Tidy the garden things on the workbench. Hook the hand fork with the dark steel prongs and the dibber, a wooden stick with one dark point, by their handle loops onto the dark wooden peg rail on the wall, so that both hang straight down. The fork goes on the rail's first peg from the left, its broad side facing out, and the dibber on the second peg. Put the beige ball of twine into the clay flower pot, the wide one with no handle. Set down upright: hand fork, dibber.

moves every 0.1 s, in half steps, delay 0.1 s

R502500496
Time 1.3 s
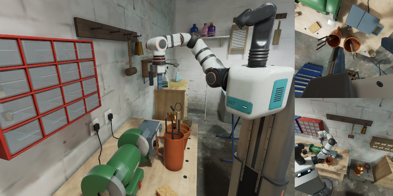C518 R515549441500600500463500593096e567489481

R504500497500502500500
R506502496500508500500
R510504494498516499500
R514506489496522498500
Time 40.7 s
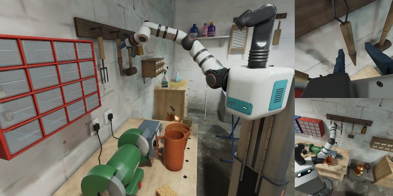C518 R456495513427529562564498577057e562492480

hold
hold
hold
R502498496
R499498497
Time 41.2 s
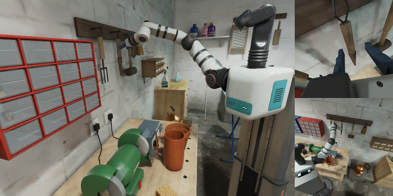C518 R456496513427529562564498577057e562492480

hold
hold
hold
R504500497
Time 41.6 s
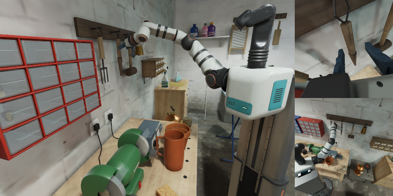C518 R456496513427529562564498577057e561492480

R508506497498504499500
R515516497496510498500
R525530495493518496500
R534542495491526495540
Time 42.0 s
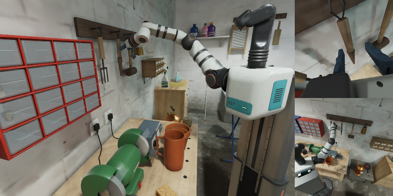C518 R458499513430531565568499573057e562492479

R540550500489532495500
R545558505489534495500
R547562509489536495500
R550564512489538495500
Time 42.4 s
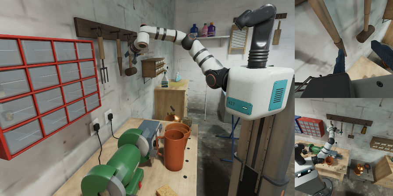C518 R467510513449539577583501555085e561491479

R551566515490538497500
R548566516490536497500
R546562515493534496500
R543556513493530496500
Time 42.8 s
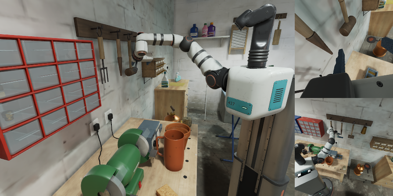C518 R477525517472545585595503530096e559494480

R533542510494522499500
R522526505496516498500
R513512500
hold
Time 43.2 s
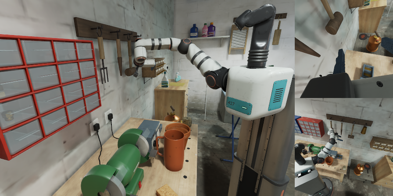C518 R483533520485548587599502515096e556497481

hold
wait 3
R501498498
R500498500
hold
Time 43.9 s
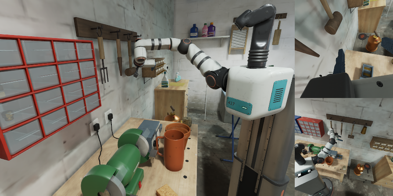C518 R483533519486548586599502515096e556497481

hold
hold
R503504499499502502500
R508522506494506504500
R514556521485516503500
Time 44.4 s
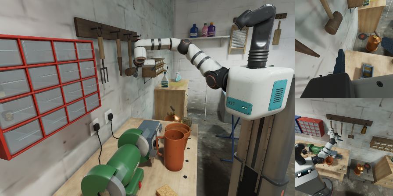C518 R483533520486548586599503515096e556497481

R527596539475530505500
R544632550468542506500
R569662558465556507500
R598680559465570507500
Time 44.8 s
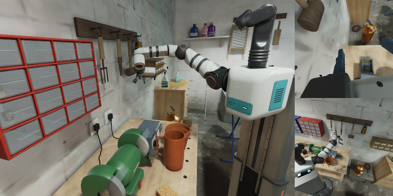C518 R489554528501563578599507492096e553507487

R629688555469580504500
R658682548475588501500
R679666536483590498500
R692644525490588493500
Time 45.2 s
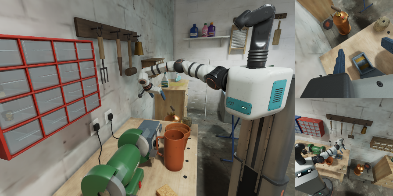C518 R515595541538579549577503436096e554529496

R690618510497582489500
R675588500504572488500
R645560494505558489500
R606534491505542491500
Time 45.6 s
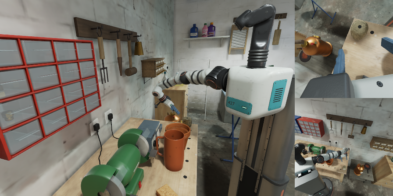C518 R555623546563576514524498403096e566548502

R559516490503524495500
R522504491502508496500
hold
hold
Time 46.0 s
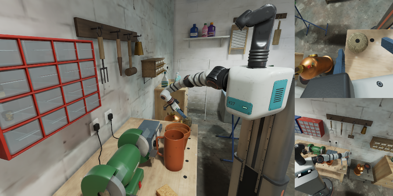C518 R571628545568573502502500400096e571553503

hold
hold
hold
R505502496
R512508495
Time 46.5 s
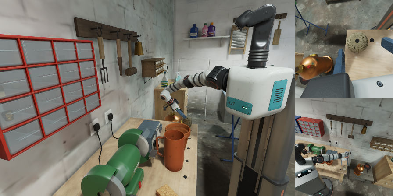C518 R570628545568573502503500400096e571553502

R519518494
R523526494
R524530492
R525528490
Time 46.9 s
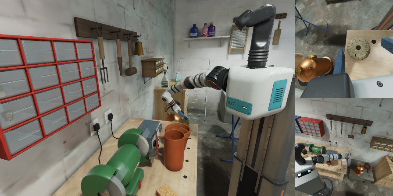C518 R574633545568573502503500400096e573556502

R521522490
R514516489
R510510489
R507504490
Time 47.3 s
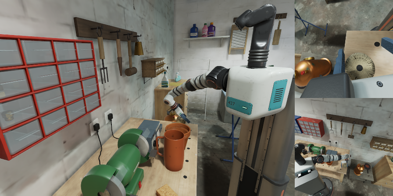C518 R578639544568573502503500400096e575559502

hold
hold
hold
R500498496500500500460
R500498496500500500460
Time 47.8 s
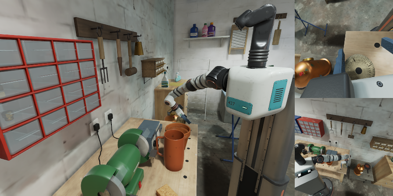C518 R579640543568573502503500400096e576559502

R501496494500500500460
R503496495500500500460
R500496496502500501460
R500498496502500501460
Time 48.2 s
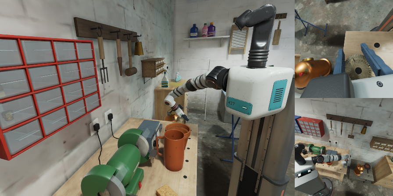C518 R579640543568573502503500400043e576559502

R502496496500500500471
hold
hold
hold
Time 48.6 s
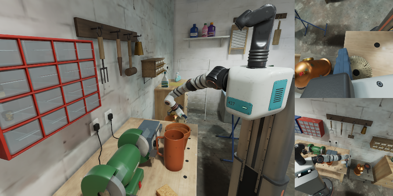C518 R579640543568573502503500400000e576559502

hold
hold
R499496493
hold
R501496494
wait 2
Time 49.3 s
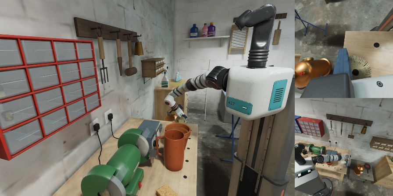C518 R579639543568573502503500400000e576559502

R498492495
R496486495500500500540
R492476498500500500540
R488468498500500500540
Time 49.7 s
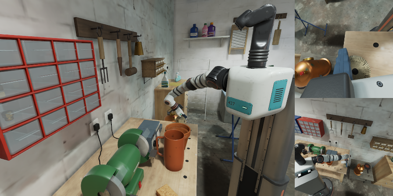C518 R578638543568573502503500400000e576557502

R481466497500496500540
R473468500499492502540
R465474502498488504540
R457482505500484504531
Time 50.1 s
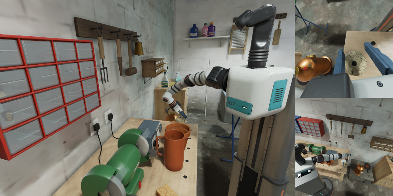C518 R574632544568574504506499400066e573551503

R452488507500480504500
R449490507500478504500
R454492506501482503500
R461494505502486501500
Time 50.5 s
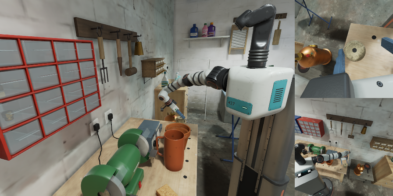C518 R563629546564576512520499402096e569551502

R472494501502490501500
R483496498502494501500
R493496496
R500496496500498500500
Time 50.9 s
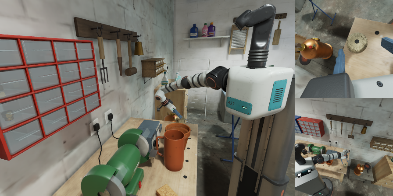C518 R556629547562576518528500404096e567555501

hold
hold
hold
R506504496
R513512497
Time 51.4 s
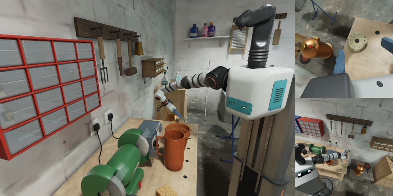C518 R555629547562576518529500404096e567555501

R519522498
R522530500
R525534499
R525532499
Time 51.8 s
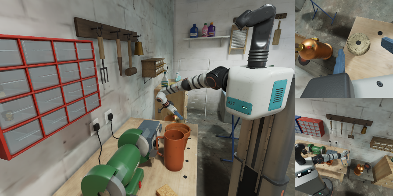C518 R559634548562576518529500404096e568558500

R521526495
R515520492
R513510493
R509504491
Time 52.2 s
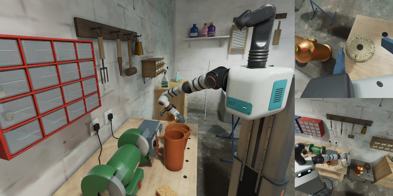C518 R563641548562576518529500404096e569562498

hold
hold
hold
R500496496500500500460
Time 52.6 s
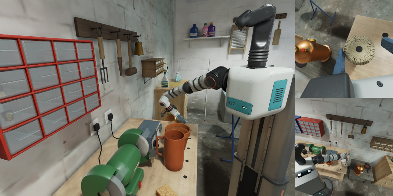C518 R564641548562576518529500404096e570562499

R500496496500500500460
R502498496500500500460
R502498496502500501460
R503498495502500501490
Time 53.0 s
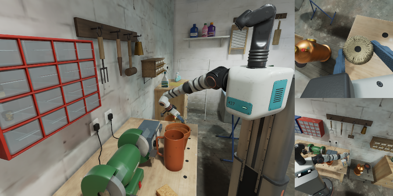C518 R564641548562576518529500404070e569562499

R502498496500500500490
R502498496500500500490
hold
hold
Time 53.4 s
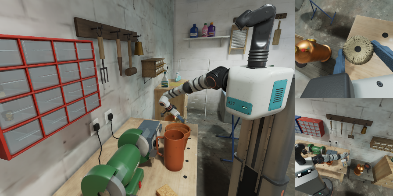C518 R564641548562576519529500404070e570562499

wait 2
R496490495
R489480495
R482466495
R471452494
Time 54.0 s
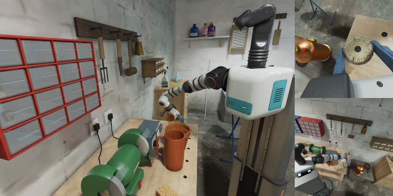C518 R563640548562577519529500404070e570561499

R460446486496498500500
R452444475493494501500
R444446460489488499500
R436448445487484500500
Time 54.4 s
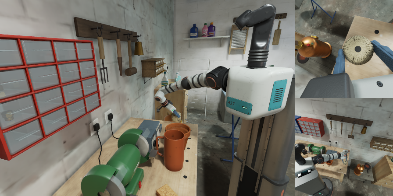C518 R554629546561577518531498405070e567554501

R432450436483482502500
R433450429480480503500
R436450424479478505500
R439450421481476506500
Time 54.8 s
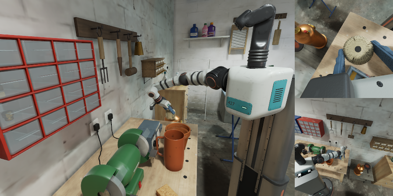C518 R538619533558580516544487411070e563548500

R446450418480476508500
R448452413479476510500
R455458409481474511500
R459464405480474512500e493466496
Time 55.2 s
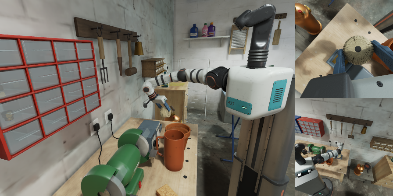C518 R525608515550585515560478423070e560541500

R469472399482474513500e495482497
R479478392482476513500e500494500
R491482390485476512500e502502501
R506486393488474510500
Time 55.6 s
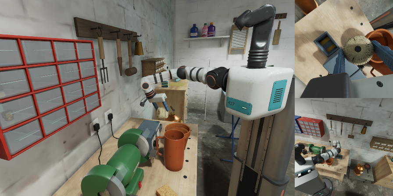C518 R518602494539591512576475440070e559537500

R525492398492474507500
R540500408496476503500e502494501
R554510426502478501500e493482496
R558516444505482498500
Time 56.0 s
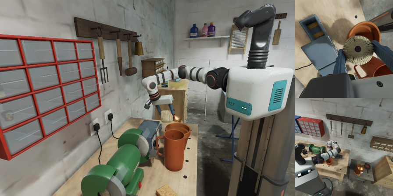C518 R522600472531594515588478457070e559536499

R548516464506488496500
R533514479505492496500
R515508488
hold
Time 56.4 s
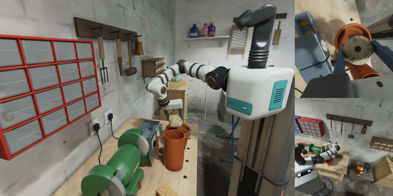C518 R533604465531592524591479465070e556527497

R501500498
hold
hold
hold
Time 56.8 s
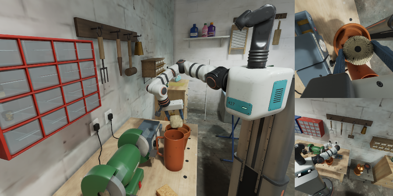C518 R533604464531592523591478466070e556527497

hold
R499502497
hold
R501500498
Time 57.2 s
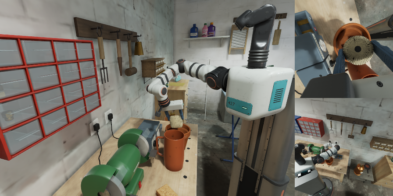C518 R533605464531592523591478466070e556527496

hold
hold
R503498499504500502500
R504500500510500503500
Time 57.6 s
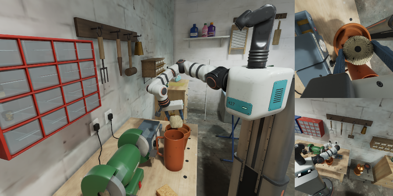C518 R533605464531592524591478466070e556527497

R509500500516502504500
R513502500521504507500
R513512500518504509500
R512524499513502509500
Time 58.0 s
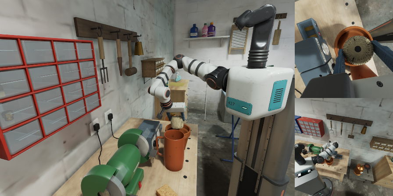C518 R535606465527590535591488461070e551519491

R508540502505502507500
R504552500497504505500
R501560498493504505500
R498564499490502506500
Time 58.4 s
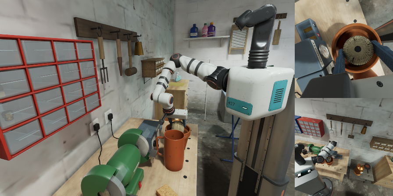C518 R537616466523590537591494459070e545517485

R499564497486500509500
R500560496486500509500
R501552494486500509500
R499544493486498509500
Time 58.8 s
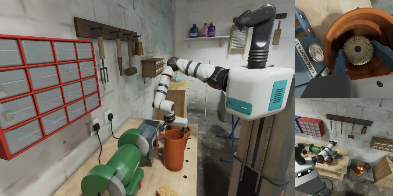C518 R536630466517594529591497458070e541521482

R499532493487498507500
R499524493490498506500
R500516496493500505500
R500508496496500503500
